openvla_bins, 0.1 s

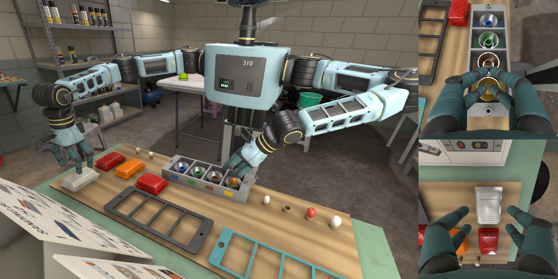R -430 77 633, -4 88 46, -91 -23 36, 63, tips 19 -40 131, 19 40 131, -19 40 131, -19 -40 131. L 70 94 628, -60 57 57, 39 -42 82, 1, tips 19 10 130, 19 -8 130, -19 -9 130, -19 9 130. Base. Camera 464, 4 -88 -47

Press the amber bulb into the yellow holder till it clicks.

128 128 128 128 128 128 145 128 128 128 128 128 128 128 128 128 128 128 128 128 130 129 128 128 128 4 128 130 129 128 124 129 128 124 129 128 132 129 128 128 128
